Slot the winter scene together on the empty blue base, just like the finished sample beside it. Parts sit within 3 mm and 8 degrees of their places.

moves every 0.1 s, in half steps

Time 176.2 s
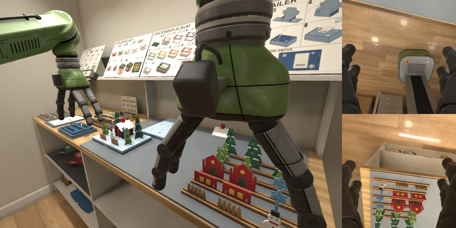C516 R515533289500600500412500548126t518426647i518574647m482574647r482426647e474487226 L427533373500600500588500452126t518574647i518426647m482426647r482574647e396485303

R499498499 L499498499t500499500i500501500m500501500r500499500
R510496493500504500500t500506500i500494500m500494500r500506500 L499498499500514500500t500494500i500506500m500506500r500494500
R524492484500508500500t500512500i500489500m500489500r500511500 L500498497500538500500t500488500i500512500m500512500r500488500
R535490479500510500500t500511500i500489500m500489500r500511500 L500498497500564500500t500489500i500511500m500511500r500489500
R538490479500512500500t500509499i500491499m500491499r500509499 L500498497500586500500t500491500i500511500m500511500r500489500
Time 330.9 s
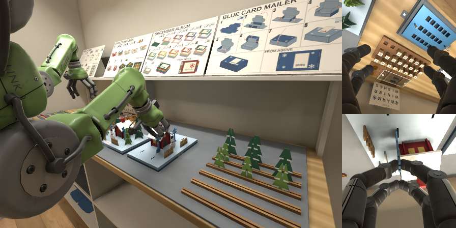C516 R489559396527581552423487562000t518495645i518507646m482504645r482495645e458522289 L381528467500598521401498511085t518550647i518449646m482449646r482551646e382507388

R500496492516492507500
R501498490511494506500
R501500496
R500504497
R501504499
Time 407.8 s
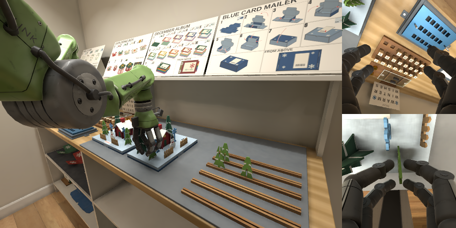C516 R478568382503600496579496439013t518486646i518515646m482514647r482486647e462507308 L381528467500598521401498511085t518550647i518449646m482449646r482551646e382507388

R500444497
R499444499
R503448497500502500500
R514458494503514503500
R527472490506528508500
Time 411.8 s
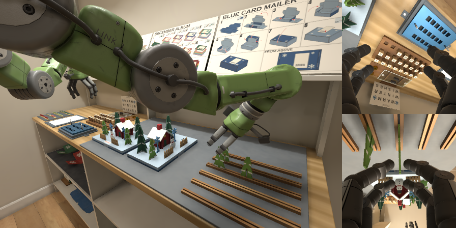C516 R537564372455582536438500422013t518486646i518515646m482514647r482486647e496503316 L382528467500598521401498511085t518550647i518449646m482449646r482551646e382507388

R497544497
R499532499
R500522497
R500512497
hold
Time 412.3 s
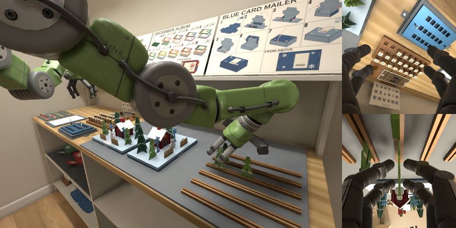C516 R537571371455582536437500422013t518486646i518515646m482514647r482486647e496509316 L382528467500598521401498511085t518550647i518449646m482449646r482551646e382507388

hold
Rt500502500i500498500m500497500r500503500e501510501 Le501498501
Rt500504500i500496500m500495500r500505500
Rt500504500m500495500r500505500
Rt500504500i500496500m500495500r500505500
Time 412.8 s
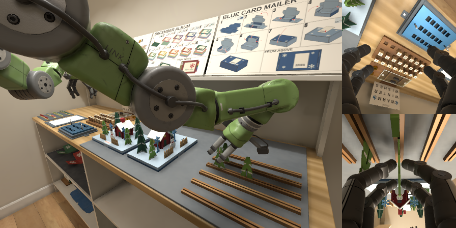C516 R537570371456582536437500422005t518490646i518511646m482509647r482490647e496510316 L382528467500598521401498511085t518550647i518449646m482449646r482551646e382507388

Rt500504500i500496500m500495500r500505500
Rt500504500i500496500m500495500r500505500
R499498499t500504500i500496500
Rt500506497i500491496m500490495r500510495
R499498499t500518490i500473484m500473483r500527483
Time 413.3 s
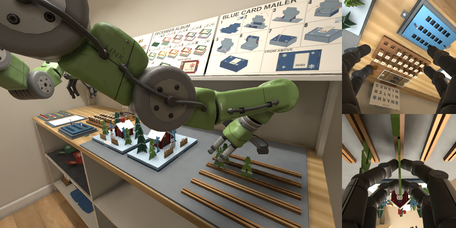C516 R537570371456582536437500422000t518494646i518508646m482505647r482494647e496510316 L382528467500598521401498511085t518550647i518449646m482449646r482551646e382507388

R499494499t500528481i500460470m500460468r500540468
R499484499t500529479i500458467m500458465r500542465
R499466499497506500500t500530479m500458465
R497450500496512499500t500529480r500542466
R493444507493522499500i500458467
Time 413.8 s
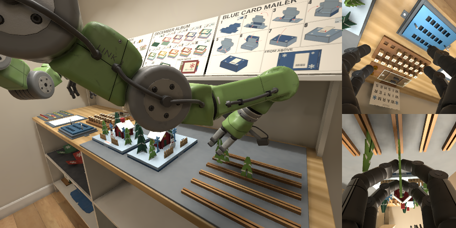C516 R537563372459583537432499426000t518496645i518508645m482504646r482495646e494510315 L382528467500598521401498511085t518550647i518449646m482449646r482551646e382507388

R489446517492532500500
R483454531492538500500
R480466542493538499500
R479478550493538499500
R477486551494538500500
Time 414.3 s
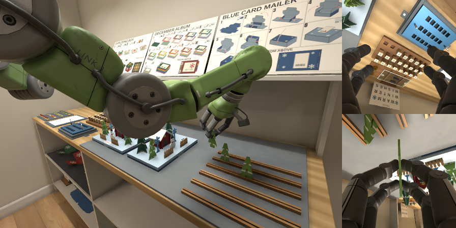C516 R533553382474587542411496454000t518496645i518507645m482504646r482495645e486512315 L382528467500598521401498511085t518550647i518449646m482449646r482551646e382507388

R476494552497538500500
R476498552497538500500
R476498552499540501500
R476498552500540500500
R476498552501540501500
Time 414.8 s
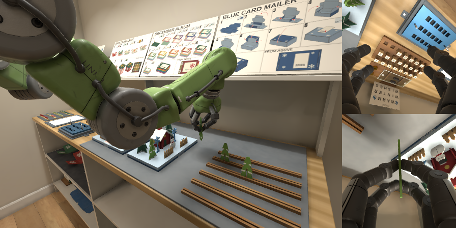C516 R527553397490588546401495488000t518496645i518507645m482504646r482495645e480517317 L382528467500598521401498511085t518550647i518449646m482449646r482551646e382507388

R475498551501540501500
R475498551503538500500
R476500552506538500500
R476500552507538501500
R476500552507538501500
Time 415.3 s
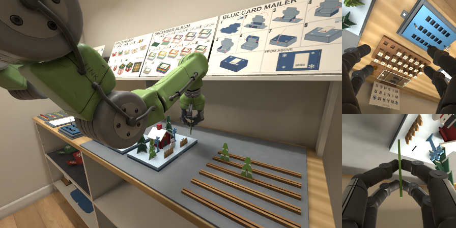C516 R521553410505587550402494520000t518496645i518507645m482504646r482495645e475519319 L381528467500598521401498511085t518550647i518449646m482449646r482551646e382507388

R476504552507540501500
R476510550508540503500
R479522544510538504500
R482532538511536503500
R487542524510532501500
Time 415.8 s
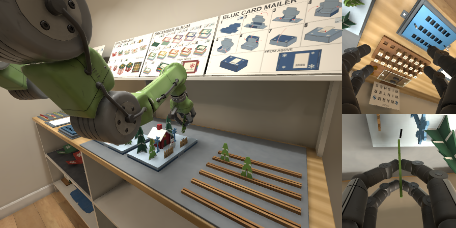C516 R516559425522583551417488554000t518496645i518507645m482504646r482495645e471519323 L381528467500598521401498511085t518550647i518449646m482449646r482551646e382507388

R493544510510526501500
R497530500506516500500
R499516496
hold
hold
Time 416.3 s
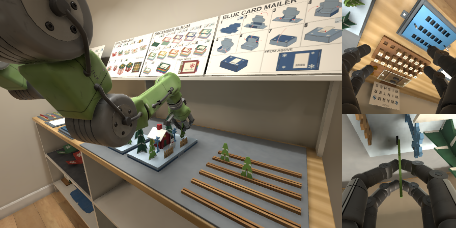C516 R515564426527581551423487562000t518496645i518507645m482504646r482495645e469520322 L381528467500598521401498511085t518550647i518449646m482449646r482551646e382507388

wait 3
R501498496
hold
hold
R500498497
hold
R500500497
R499506496506498500500
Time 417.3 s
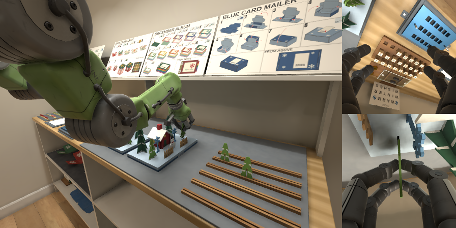C516 R515564425527581552422486562000t518496645i518507645m482504646r482495645e469520322 L381528467500598521401498511085t518550647i518449646m482449646r482551646e382507388

R500512494510498501500
R500510494
R500506497
R501502496
hold
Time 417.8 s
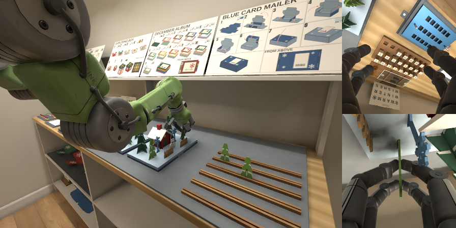C516 R515566425526579555422484561000t518496645i518507645m482504646r482495645e469521319 L381528467500598521401498511085t518550647i518449646m482449646r482551646e382507388

R503500494
R506500494
R506500494
R504502493
hold
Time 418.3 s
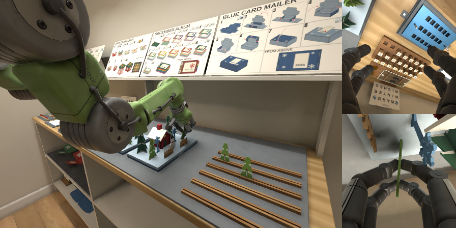C516 R516567424526579555422483561000t519496645i518507645m482504646r482495645e469522319 L381528467500598521401498511085t518550647i518449646m482449646r482551646e382507388

R499502499499500499500
R492502506491500489500
R483500511484500482500
R486498509489500486500
hold
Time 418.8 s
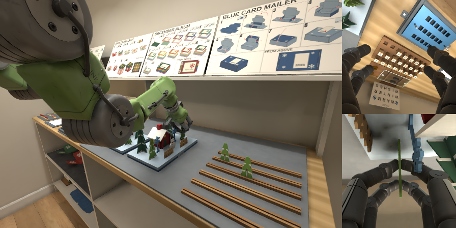C516 R514567426533581549421495561000t518496645i518507645m482504646r482495645e468521322 L381528467500598521401498511085t518550647i518449646m482449646r482551646e382507388

hold
hold
R499500499500500497500
R497504500497500494500
R499506499
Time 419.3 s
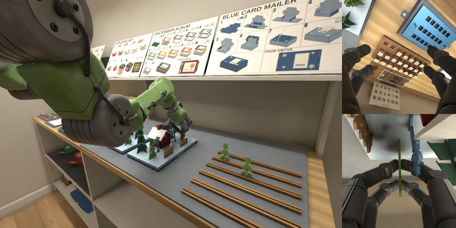C516 R514568426535580548421498561000t518496645i518507645m482504646r482495645e468521322 L381528467500598521401498511085t518550647i518449646m482449646r482551646e382507388

R499508499t500522487i500466477m500466477r500534477
Rt500508496i500487494m500487494r500513494
Rt500499500i500500501m500501500r500499500
Rt500499500i500501500
Rt500499499i500501499m500501499r500499499
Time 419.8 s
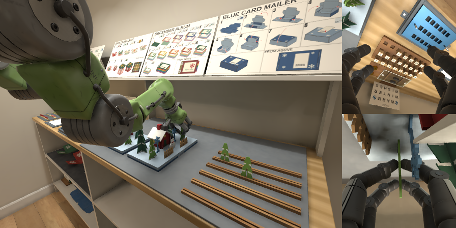C516 R514569426535580548421498561001t518493646i518510646m482507646r482493646e468521322 L381528467500598521401498511085t518550647i518449646m482449646r482551646e382507388

Rt500499499i500502499m500501499r500499499
Rt500495500i500505500m500506500r500495500
Rt500493501i500506501r500494501
Rt500495501i500504501m500506501
Ri500501501
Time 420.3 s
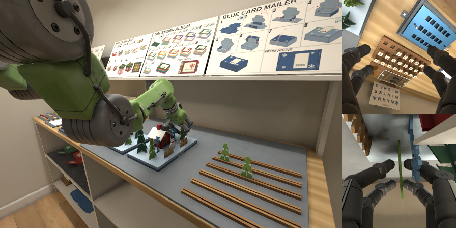C516 R514569426535580548421498561013t518486646i518515646m482513646r482487647e468521322 L381528467500598521401498511085t518550647i518449646m482449646r482551646e382507388

R500494497r500498500
R500476497i500499500
R501456499
R501446499
R501444496
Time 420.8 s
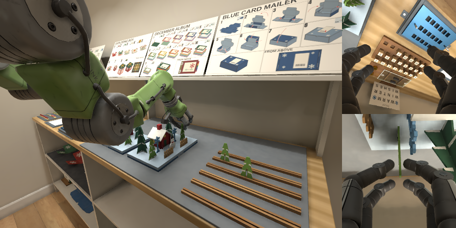C516 R514560426535580548421498561012t518486646i518515647m482514647r482486646e468520323 L381528467500598521401498511085t518550647i518449646m482449646r482551646e382507388

R503442494500504503500
R507444490500508508500
R520456475501516516500
R534470455500526520500
R542486443500530523500
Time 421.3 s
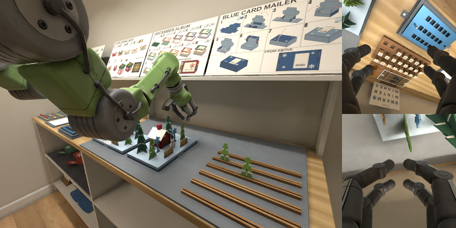C516 R519549419532584544432489572012t518486646i518515647m482514647r482486646e470519324 L381528467500598521401498511085t518550647i518449646m482449646r482551646e382507388

R544492442500530523500
R544496442497530523500
R544498442497530523500
R544498442497532523500
R542498443497532520500
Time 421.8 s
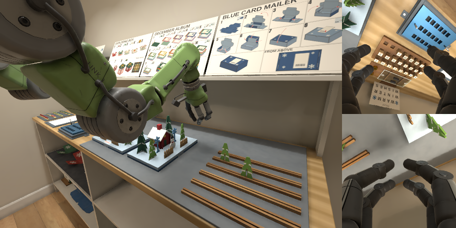C516 R530548404525590535458478588012t518486646i518515647m482514647r482486646e474518321 L381528467500598521401498511085t518550647i518449646m482449646r482551646e382507388

R542498443496532518500
R542500441496534518500
R542498441496534518500
R542498443494532517500
R542498443494532517500
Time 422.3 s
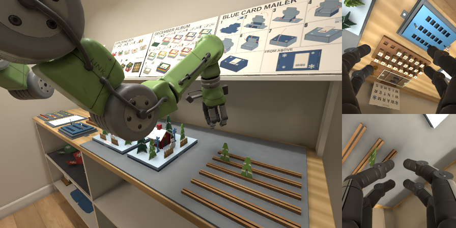C516 R541549389518595525490477597012t518486646i518515647m482514647r482486646e480516321 L381528467500598521401498511085t518550647i518449646m482449646r482551646e382507388

R542498443494534517500
R542500443493534516500
R542500443492534514500
R542500443492534514500
R542504443492534514500
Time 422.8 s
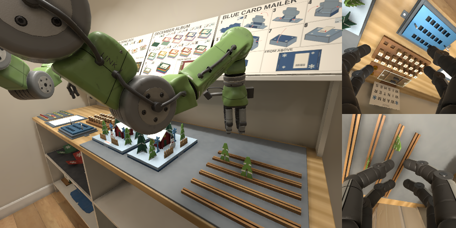C516 R553549374510598514524484596012t518486646i518515647m482514647r482486646e488513321 L382528467500598521401498511085t518550647i518449646m482449646r482551646e382507388

R542510443492534511500
R539514443492534511500
R538516445490534510500
R538520448490534510500
R535522450489532509500
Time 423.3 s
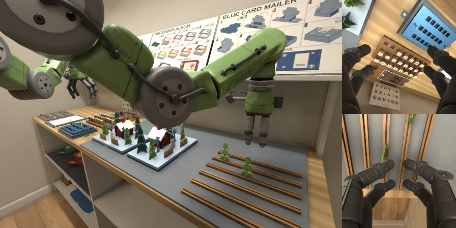C516 R564554359503600504554496584012t518486646i518515647m482514647r482486646e496510320 L382528467500598521401498511085t518550647i518449646m482449646r482551646e382507388

R531520458490528507500
R517512475494516503500
hold
hold
hold
